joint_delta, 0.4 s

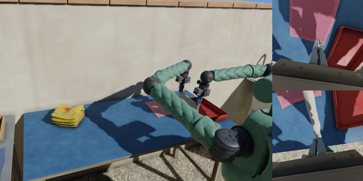R joints 110 36 -97 121 104 -79 84, 615 -11 986, 5 11 -99, 0 -99 -11, 4. L joints 103 20 -95 82 102 -98 -118, 846 -12 987, -6 11 -99, 0 -99 -11, 5. Torso joints 521. Base. Camera -563 1001 1736, 83 -37 -41, -38 -92 5

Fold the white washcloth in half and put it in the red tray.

R491537500485499496451496 L501448490432493493482502 T501 B500500500
